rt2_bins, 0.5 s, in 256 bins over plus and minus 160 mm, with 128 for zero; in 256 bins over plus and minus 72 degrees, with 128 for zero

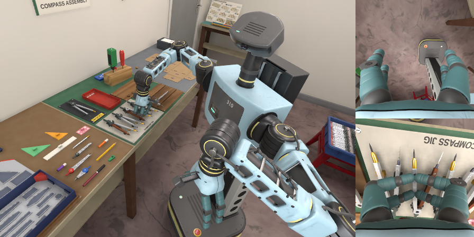R 338 -358 9, 0 0 -100, 69 73 0, 0, tips 19 -7 108, 19 7 107, -19 8 108, -19 -8 108. L 369 289 224, 1 0 -100, 0 -100 0, 112, tips 19 66 131, 19 -66 131, -19 -66 131, -19 66 131. Base. Camera 597 520 731, -37 -69 -62, -91 39 11

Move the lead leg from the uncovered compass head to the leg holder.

0 128 128 138 128 128 128 254 128 128 128 128 127 127 128 127 128 128 129 127 128 128 128 128 128 128 0 128 128 128 128 128 128 128 128 128 128 128 128 128 128 128
